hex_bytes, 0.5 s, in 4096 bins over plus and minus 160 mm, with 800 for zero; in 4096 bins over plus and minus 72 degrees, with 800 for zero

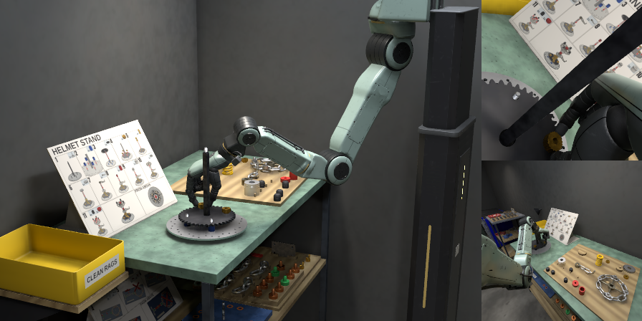R -118 698 2013, -4 99 9, -99 -6 16, 8, tips 14 37 148, 23 76 149, 8 52 77, -14 50 69. Camera 763, 0 27 96, 100 0 0

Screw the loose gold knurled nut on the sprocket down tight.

8407E47F17FF8007FAE4F8087CC7FF7FE82A803800800800800800800
